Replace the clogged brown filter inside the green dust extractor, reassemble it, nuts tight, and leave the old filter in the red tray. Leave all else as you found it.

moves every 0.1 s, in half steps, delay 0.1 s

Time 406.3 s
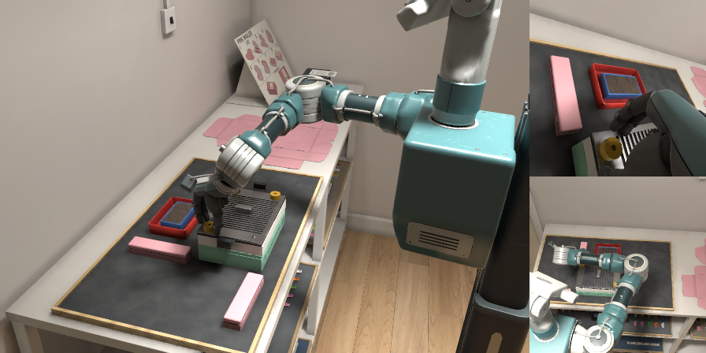C529 R473658488500600500444500583043t515518624i524575625m506579625r490540561l478539556e527603538

R500498497500496500500l500500503
R500496497500484500500r500500502
R501494499500458500500e522482529
R501494499501424499500r500501501
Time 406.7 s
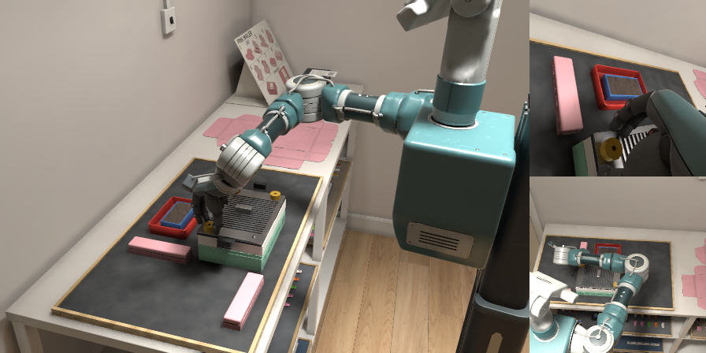C529 R473658487500600500436500577040t515520624i524574625m506575625r490539565l479539559e530601541

R501494499501402499500r500501501
R501498499500394500500e570484569
R500498497500396500500
R499498496500402500500
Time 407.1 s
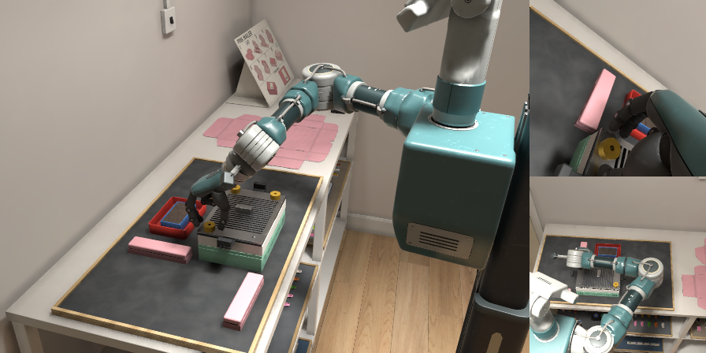C529 R473657488500600501401500516040t515520624i524574625m506575625r490540566l479539559e543597554

R499500496499408499500t500502500i500497500m500498500
R500500497499418499500t500505500i500495500m500496500
R500500497497426500500
R500500497497430500500t500504500i500495500m500496500
